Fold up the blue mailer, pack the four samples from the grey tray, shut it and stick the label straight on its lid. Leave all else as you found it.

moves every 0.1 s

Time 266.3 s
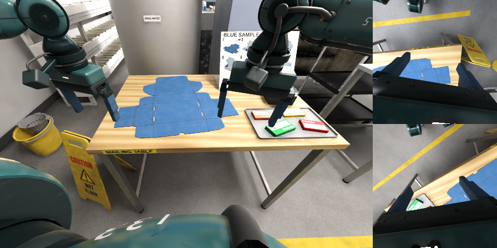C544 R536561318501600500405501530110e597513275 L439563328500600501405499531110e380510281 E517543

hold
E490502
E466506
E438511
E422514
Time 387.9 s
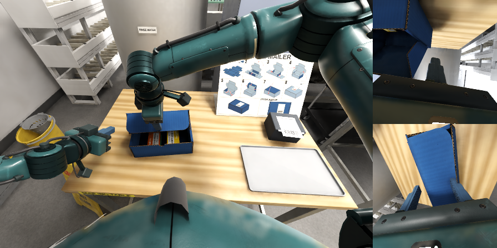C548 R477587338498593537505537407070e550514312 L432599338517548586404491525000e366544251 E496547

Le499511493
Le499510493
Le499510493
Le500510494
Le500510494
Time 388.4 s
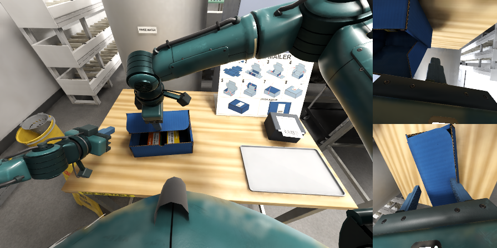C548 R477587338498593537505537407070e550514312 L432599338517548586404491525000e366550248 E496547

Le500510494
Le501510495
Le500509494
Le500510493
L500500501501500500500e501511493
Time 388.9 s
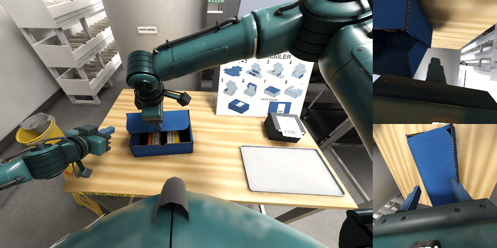C548 R477587338498593537505537407070e550514312 L432599338517548586404491525000e366555244 E496547

Le501511493
Le502512493
L500500500e503514493
Le503514492
L500500502499501500500e504513495
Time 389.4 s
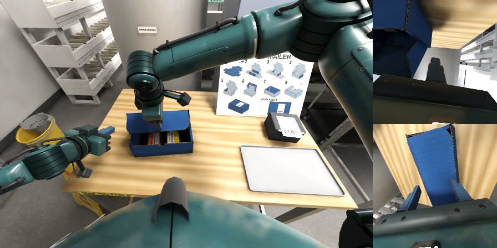C548 R477587338498593537505537407070e550514312 L432599338517548586404490525000e368562241 E496547

L499503512497507502500e502505503
L498505523495513505500
L499505529494515506500
L501505530494515506500
L501505529494515506500
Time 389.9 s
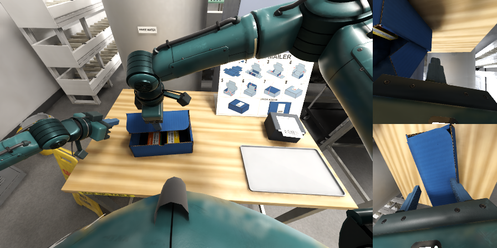C548 R477587338498593537505537407070e550514312 L432601350530558576412486546000e369563249 E496547

L501505529493516506500
L501505530493516506500
L502505529493516506500
L502506528493516506500
L502506528494515506500
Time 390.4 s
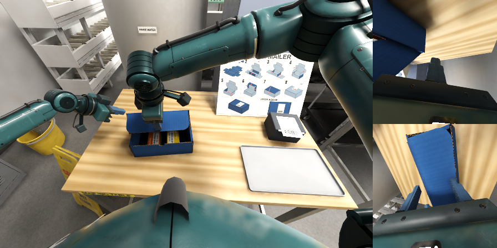C548 R477587338498593537505537407070e550514312 L433604368544572554434485574000e377563268 E496547

L506507525494515507500
L512507520493515508500
L521509513493514508500
L528511507493514509500
L533513503493513510500
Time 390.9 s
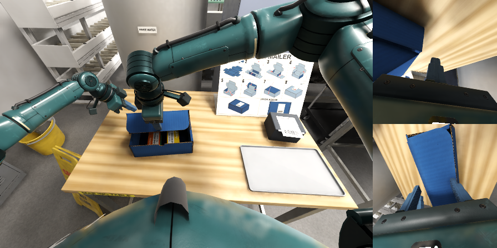C548 R477587338498593537505537407070e550514312 L444609376544584531459488591000e392563286 E496547

L536513502493513510500
L536513501493513510500
L536512501493513510500
L536512502493513510500
L534512501493512510500
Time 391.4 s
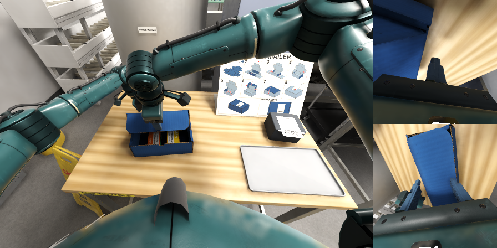C548 R477587338498593537505537407070e550514312 L464616376532594509485496599000e415561301 E496547

L527510501495510508500
L519506501497507506500
L509503500498503503500
L503501500
L500500500500500500500
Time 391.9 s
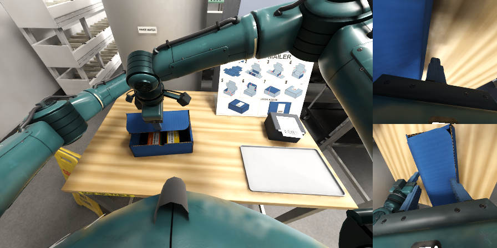C548 R477587338498593537505537407070e550514312 L471618376526597502494500600000e430559305 E496547

hold
hold
L500501498
L500501495500499500500
L500500492
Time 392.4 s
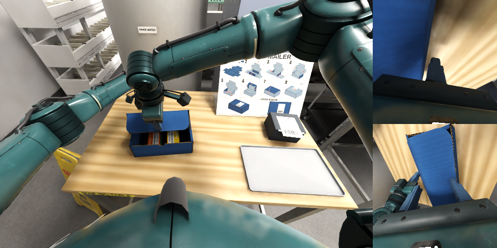C548 R477587338498593537505537407070e550514312 L471618375526597502493500600000e428559305 E496547

R500501501500500500497 L500500490500499500500
R500504501498500500500 L500501491
R500509502495499500493 L499501494e491499498
R500513503493499499500
R500516504492499499497
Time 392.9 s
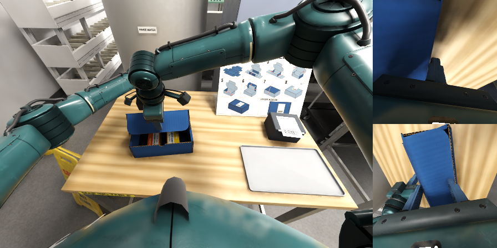C548 R477591339498596529507529405057e550517313 L471618372526597502492499600000e422560304 E496547

R500518505494499499500
R500519507495500500500 L501502499
R500518508494500500500
R500517508494500499500
R500518506e495509501
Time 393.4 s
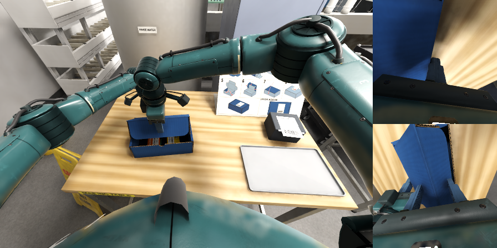C548 R477599342499598518508518402057e548525315 L471618371526597502492500600000e422560304 E496547

R500517503502500500500
R501517500508500501500
R501516498512500501500
R501515495514501501497
R501513494514500501496
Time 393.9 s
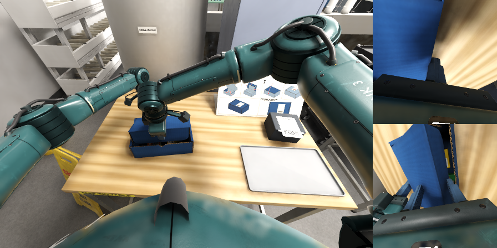C548 R477606340498594534507534406056e547525314 L471618371526597502492500600000e422560304 E496547

R501511494510500501500
R500508494505500501500
R500505496502500501500
hold
hold
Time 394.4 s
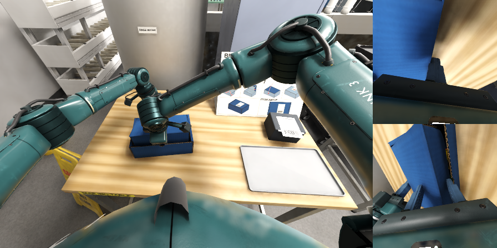C548 R477609339496589545507545411055e546525314 L471618371526597502492500600000e422560304 E496547

R500502499499500500503
R500501499498500500509
R500501498496500500500
R500500497494501499514e500497499
R500499494490501499500 L500501500
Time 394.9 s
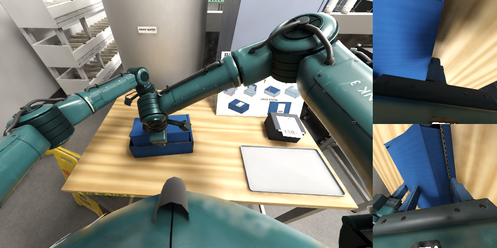C548 R477609337497593538507538408077e546524314 L471618371526597502492500600000e422559304 E496547

R500498492488500499512
R501499493490500499500
R500500495493500499500
R500503497496500500500
R500508497
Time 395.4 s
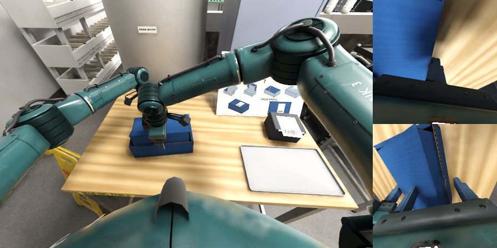C548 R478608335498597525507525403085e547526315 L471618371526597502492500600000e422560304 E496547

R500513497
R500515497
R500515498
R500514499
R500512499
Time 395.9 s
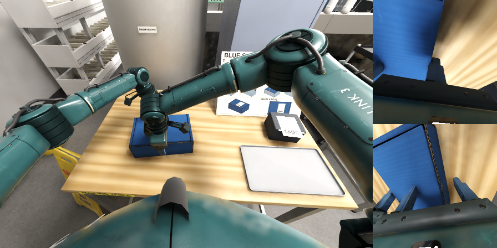C548 R478615333498597525507525403084e546530315 L471618371526597502492500600000e422560304 E496547

R500510500
R500508500
L499500501
R500497500 L494498502
R501488500498500500494e502489499 L486494504500499500510
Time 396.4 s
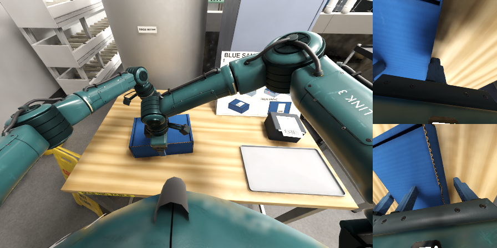C548 R478616333498597525507525403084e546530315 L469617371526597502492500600000e422559303 E496547

R508475504501500500500e511481499 L479489504500499501506
R519470508503500500482e521479499 L475485503500500503509
R533477515506501500500e531480498 L476484502499501507500
R544487520508502499483e537484497 L478485499499501509508
R549492522509502499500e540487495 L478484498499500510500
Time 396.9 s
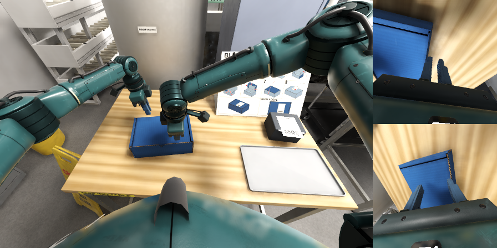C548 R494605340499594535506535406053e559521314 L456609372515599501492500600014e417555303 E496547

R549492521510502499482e540489493 L478484497499500510506
R549492521510502499500e540491491 L480484493499500509500
R550492520510502499487e541491488 L482486489499500508503
R551495515512502499500 L487489483499500506500
R551498507514502499500e545507485 L493492478
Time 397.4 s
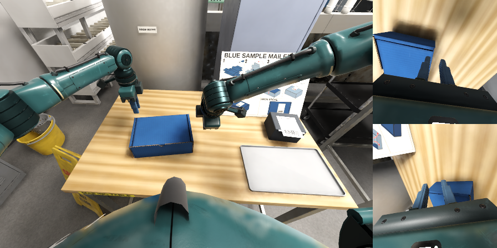C548 R522601349502584553503553416031e582516308 L447602366501600500492500600023e410549302 E496547

R550502497515503499500e551523483 L496495476500500501500
R549505489517503499500e549533480 L498497475500500501505
R547506485518503499500e549540474 L500497475
R546506484518504499500e548546467 L500497475
R546506484519504499500e544543460 L500498480e490501494
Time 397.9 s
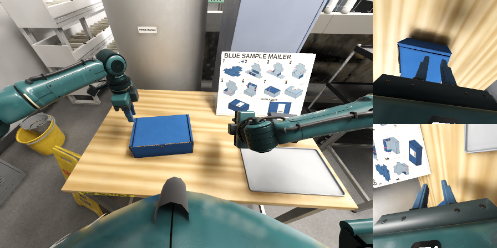C548 R548604342506563577499577437031e609535294 L446600353500600501492499600028e399550295 E496547

R546505483519503499500e539535455 L499499486e492500494
R546505482518503499500e535530449 L499499493e495499496
R546505482518503499500e528521449 L500500498
R546505482519503499500e522513452
R545505483519503499500e517507458
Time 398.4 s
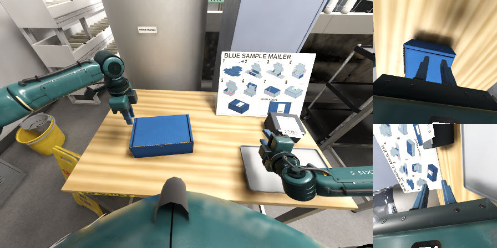C548 R573607332513533593498594467031e627548267 L446600350500600500492500600028e396549294 E496547

R547507485517503499500e511503465
R548509490516502499500e507501473
R549513499514502499500e504501484
R547516506511501499500e501502495
R538513507507501499500e500501500
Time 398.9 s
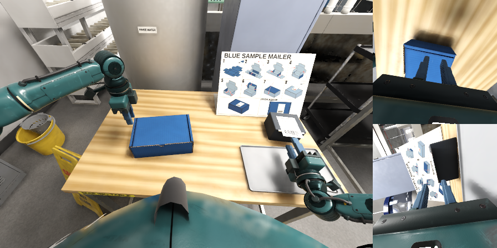C548 R597613329516509598499600491031e630549255 L446600350500600500492500600028e396550294 E496547

R526509505505501500500
R513505503
hold
hold
hold
R501500505500500500497
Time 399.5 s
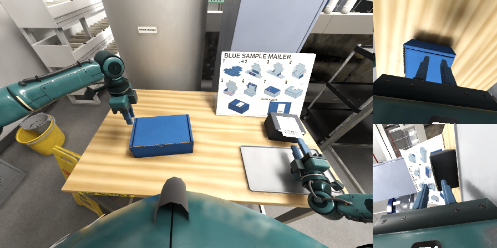C548 R604615331517505598498600495031e630550255 L446600350500600500492500600028e396549294 E496547

R502500510500500500495
R503500516
R503499519
R502499516
R501500511500500500494
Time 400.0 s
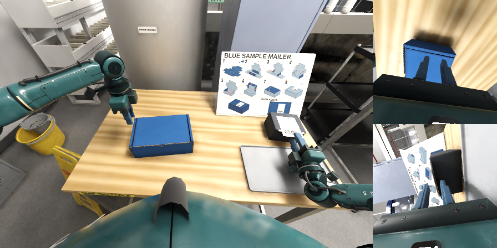C548 R605615339517505598498600495026e629551258 L446600350500600500492500600028e396549294 E496547

R502500507
R501500503500501500494
R500500501
R500500500500500500495
R500500500
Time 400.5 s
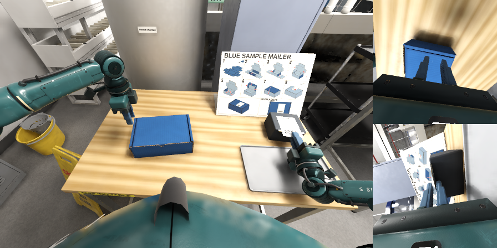C548 R606615341518505598498600495008e629551259 L446600350500600500492500600028e396549294 E496547

R500500500500500500497
hold
hold
hold
hold
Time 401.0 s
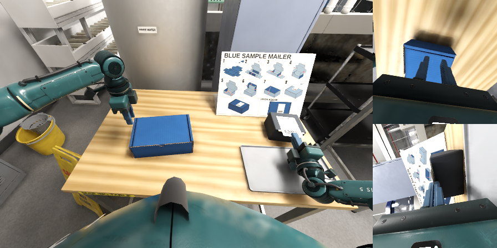C548 R606615341518505598499600495000e629551259 L446600350500600500492500600028e396549294 E496547

hold
R500501498
R499501495
R498501489
R497500483
